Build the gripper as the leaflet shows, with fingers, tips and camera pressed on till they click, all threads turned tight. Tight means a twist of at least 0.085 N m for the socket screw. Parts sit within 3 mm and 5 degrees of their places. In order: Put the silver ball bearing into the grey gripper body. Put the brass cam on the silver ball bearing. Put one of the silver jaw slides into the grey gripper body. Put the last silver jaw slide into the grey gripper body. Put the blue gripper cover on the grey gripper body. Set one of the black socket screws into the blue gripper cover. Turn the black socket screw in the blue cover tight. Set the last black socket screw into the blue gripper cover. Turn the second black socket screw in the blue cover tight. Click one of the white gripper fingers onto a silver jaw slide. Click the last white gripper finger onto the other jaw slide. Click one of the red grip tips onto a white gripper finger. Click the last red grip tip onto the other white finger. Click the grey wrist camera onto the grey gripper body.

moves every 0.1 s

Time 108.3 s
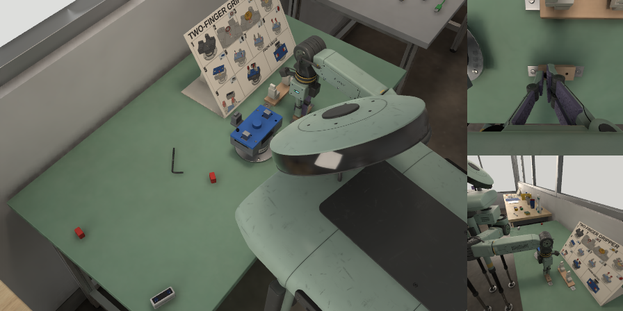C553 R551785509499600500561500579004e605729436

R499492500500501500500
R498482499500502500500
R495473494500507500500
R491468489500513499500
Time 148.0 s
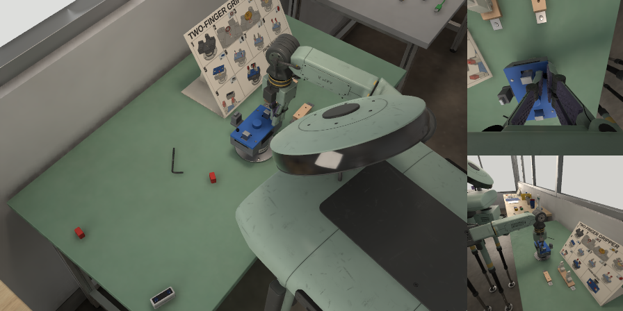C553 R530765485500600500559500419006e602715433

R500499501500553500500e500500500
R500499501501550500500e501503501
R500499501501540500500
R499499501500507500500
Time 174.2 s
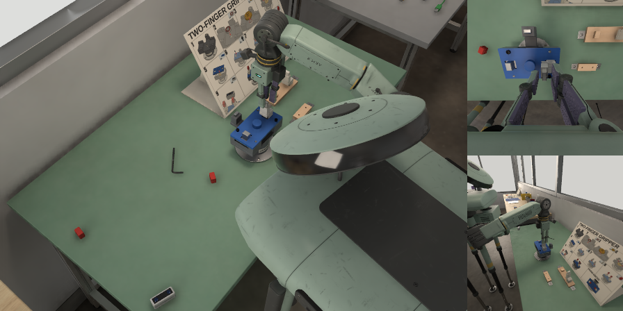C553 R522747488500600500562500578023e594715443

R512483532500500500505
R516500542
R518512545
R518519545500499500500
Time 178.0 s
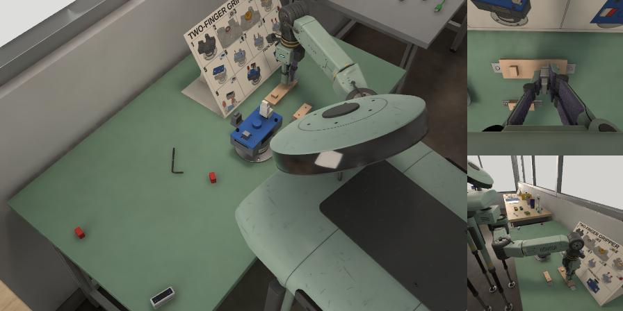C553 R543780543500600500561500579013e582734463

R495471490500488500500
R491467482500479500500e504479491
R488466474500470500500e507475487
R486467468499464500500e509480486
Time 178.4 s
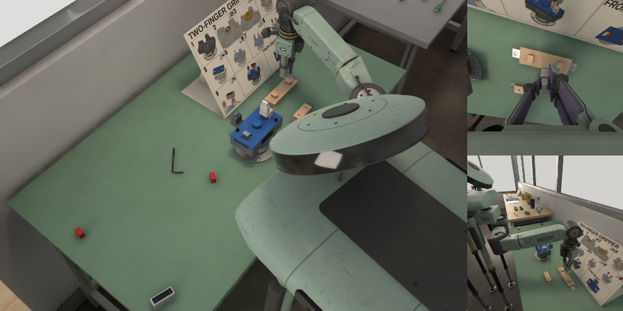C553 R539766536500600500535500594013e583726459

R485471467499461500500
R486474469499460500500
R487477470499461500500
R487476471499460501500e505484488
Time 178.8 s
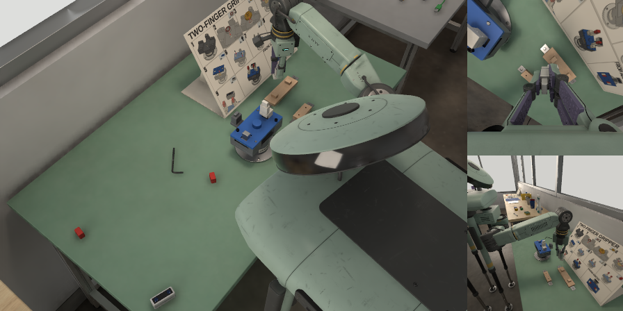C553 R533755522500600501476499597013e587721455

R487477472499460500500e503483489
R487478473499460500500e502492494
R488480474499460500500e501497497
R488479473499460500500e501490493
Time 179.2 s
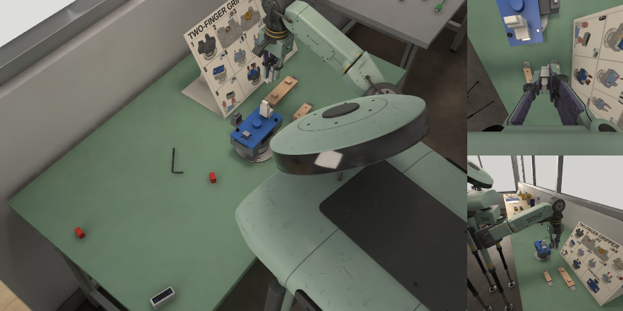C553 R527745510500600500425500566013e588716451

R488479473499461500500e500486492
R487481472499460500500e500493496
R485486470499460501500e501498498
R484491468500460500500e502500498
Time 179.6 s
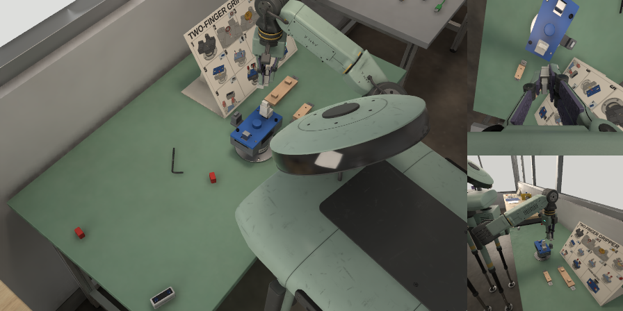C553 R521737498500600500401500512013e588713449

R484496464500460500500e502499497
R483502463499460500500e503502498
R484514464499461500500e505503497
R485526467499462500500e506512501
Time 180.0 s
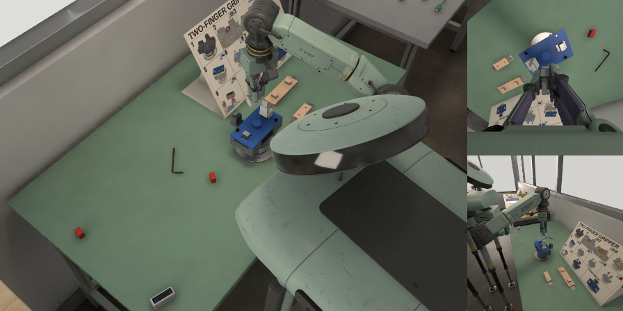C553 R514739482501600501412501453013e590713447

R488532475499468501500e505522507
R491532483499476501500e504524509
R495525491499485500500e504511502
R498518496499491500500e504498495
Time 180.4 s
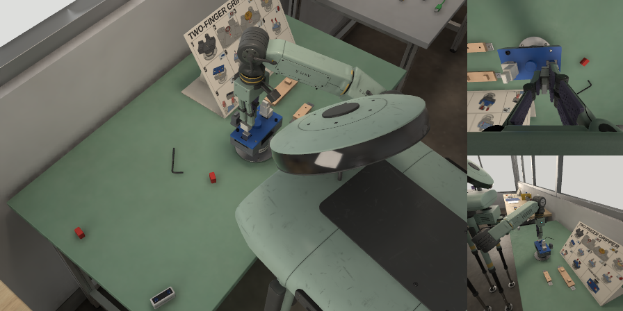C553 R510752473500600500436500423013e592720450

R500509498e504496494
R500503499e502498497
hold
hold
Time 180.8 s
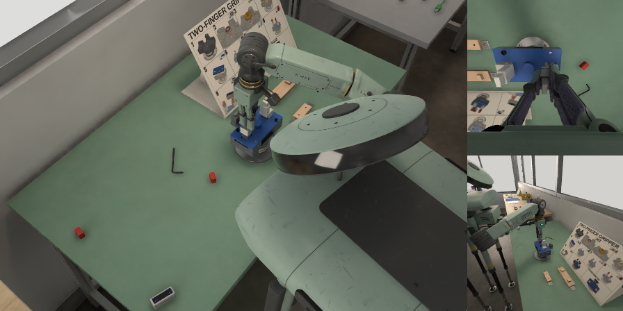C553 R510754473500600499439499421013e593719448

R500500501501500500500
R501501500502500500500
R502503500502501500500
R501504500502501500500
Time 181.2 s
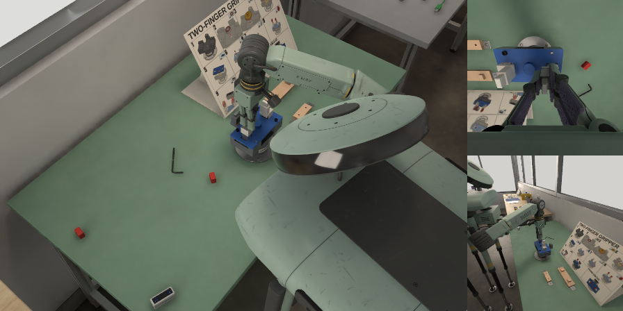C553 R511755473500600502438502422013e594719447

R500505500
R500505500
R500505500
R500505500
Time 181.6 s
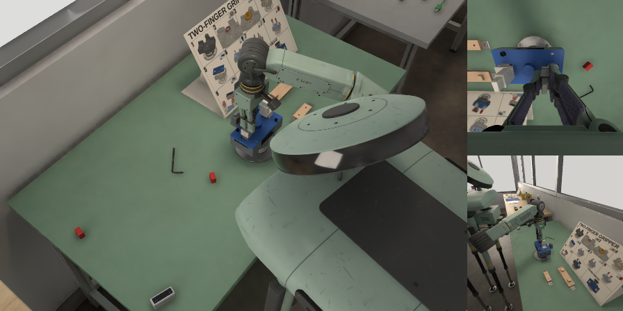C553 R511757473500600503438502422013e594720447

R500505500
R500505500
R500504500
R500505500
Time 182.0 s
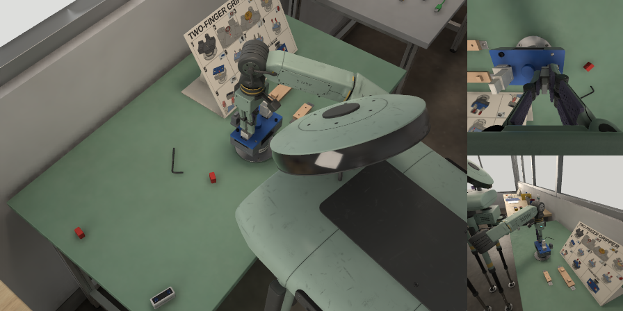C553 R511758473500600503438502422013e594721448

R500507500
R500509500
R500510500
hold
R500508500
R500506500
R500505500
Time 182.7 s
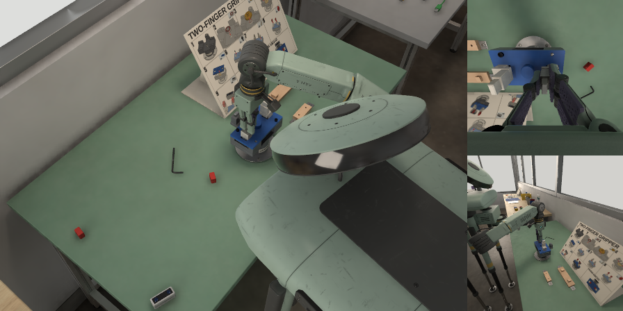C553 R510759473500600502438502422013e594722448

R500503500
R500501500
R500499500
R500498500
R500498500
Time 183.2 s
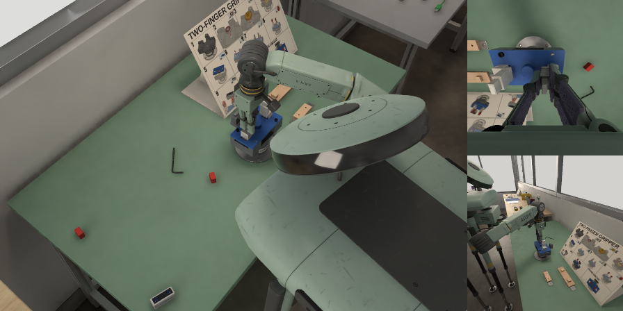C553 R510759473500600502438502422013e594722448

hold
hold
R500499500500500500510
hold
hold
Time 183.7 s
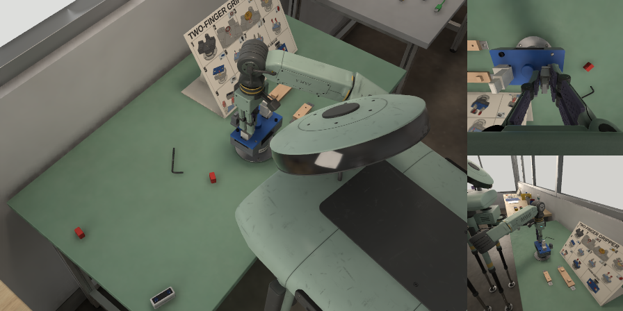C553 R510758473500600502438502422022e594721448

R500499500
R500492500499500500500
R500482499498500500500
R500470499e494484498
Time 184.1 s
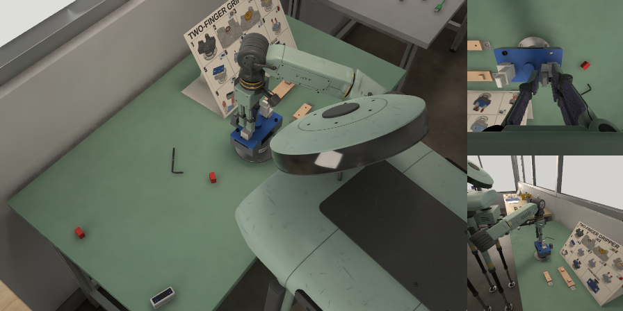C553 R510752473500600500438500422023e593720448

R499462499e492479497
R492460496e487479501
R483466490e480486511
R470483482500501500500e475492518
